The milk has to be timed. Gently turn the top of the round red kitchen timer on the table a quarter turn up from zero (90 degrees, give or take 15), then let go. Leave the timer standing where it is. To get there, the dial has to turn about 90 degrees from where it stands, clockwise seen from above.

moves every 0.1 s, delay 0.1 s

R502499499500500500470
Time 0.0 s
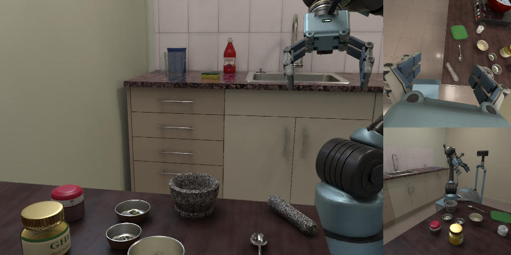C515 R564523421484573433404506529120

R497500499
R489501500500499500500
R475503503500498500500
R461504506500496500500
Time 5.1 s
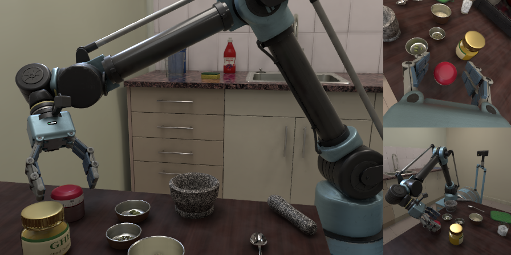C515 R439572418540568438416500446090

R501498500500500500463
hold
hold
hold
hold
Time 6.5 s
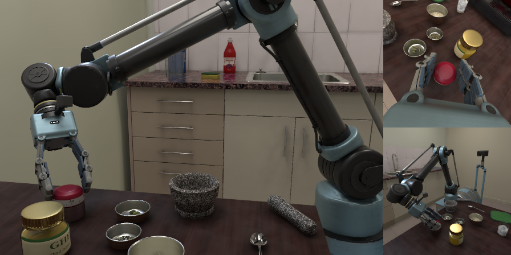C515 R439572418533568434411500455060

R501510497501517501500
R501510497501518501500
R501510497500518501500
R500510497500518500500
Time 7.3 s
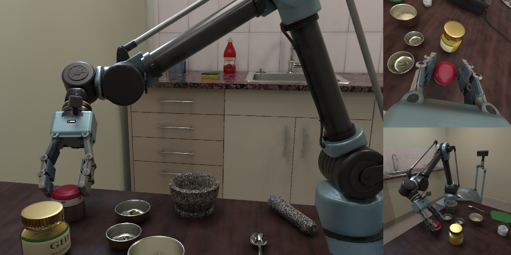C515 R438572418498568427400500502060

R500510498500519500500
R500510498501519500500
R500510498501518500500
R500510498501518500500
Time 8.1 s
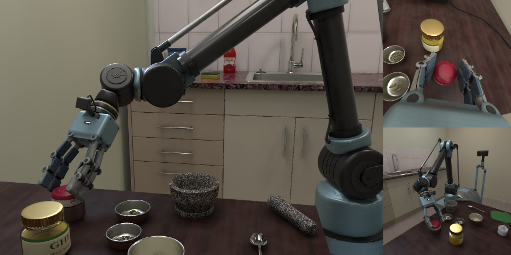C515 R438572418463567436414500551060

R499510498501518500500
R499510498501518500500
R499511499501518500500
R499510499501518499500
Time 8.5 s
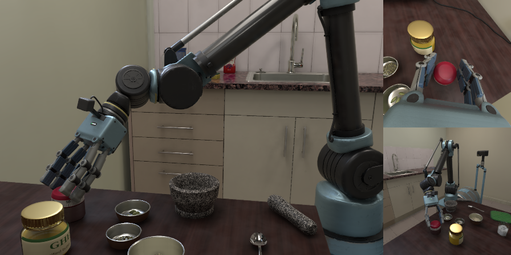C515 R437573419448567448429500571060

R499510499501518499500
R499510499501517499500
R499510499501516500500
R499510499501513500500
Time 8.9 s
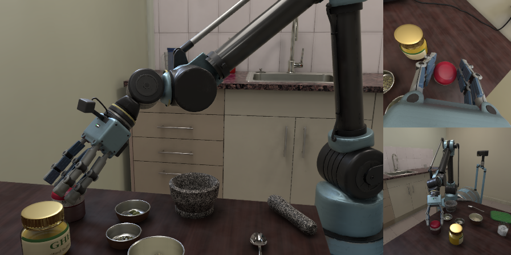C515 R437573419437568462448500586060

R499509499501510499500
R499509499501507499500
R499507499
R500504499
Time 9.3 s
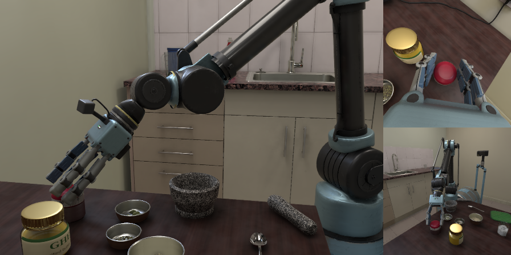C515 R437573419433568469458500591060

R500502500
hold
hold
R501499500500500500500
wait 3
R501499500500500500530
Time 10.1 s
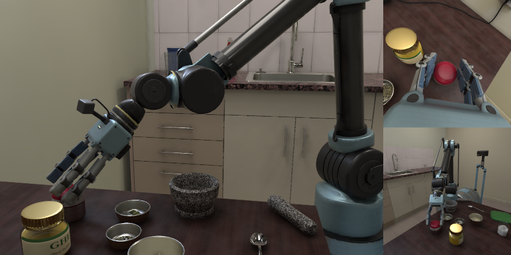C515 R437573419433568469458500591060

hold
hold
hold
hold
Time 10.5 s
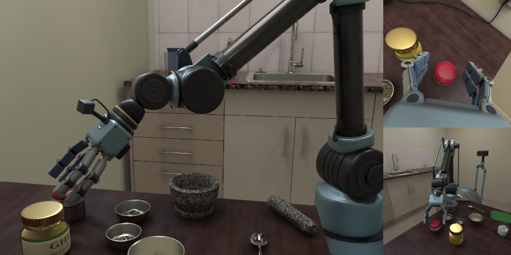C515 R437573419434568469458500591090

R502495500
R505489502
R512477505
R519466508500501500500
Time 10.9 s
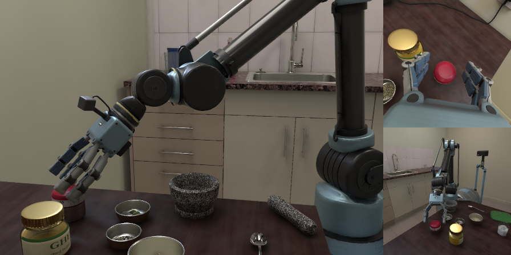C515 R439569420434568469458500591090

R526460511
R528462512
R524470511500500500500
R517480507
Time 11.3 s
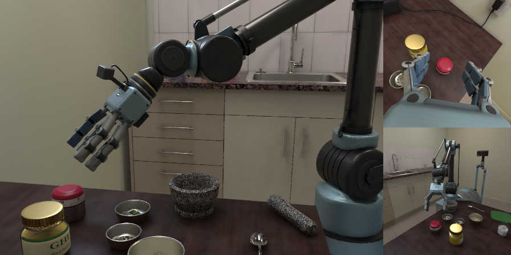C515 R449555425434568470458500591090

R509489503
hold
hold
hold
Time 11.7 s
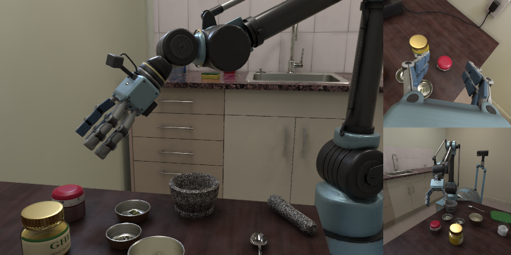C515 R451552425434568470458500591090

hold
hold
hold
hold
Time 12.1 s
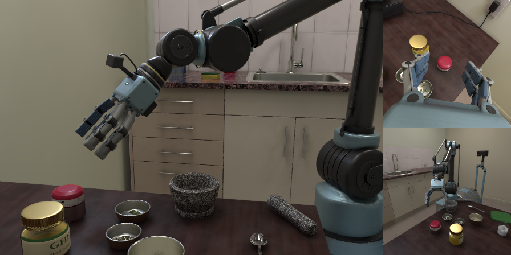C515 R451552425434568469458500591090

hold
hold
hold
hold
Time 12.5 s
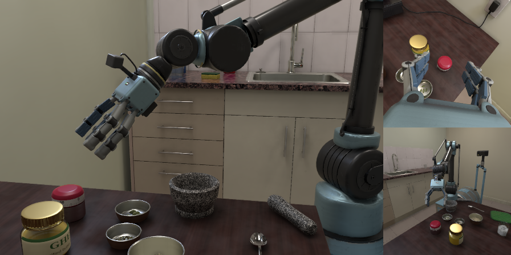C515 R451552425434568469458500591090

done
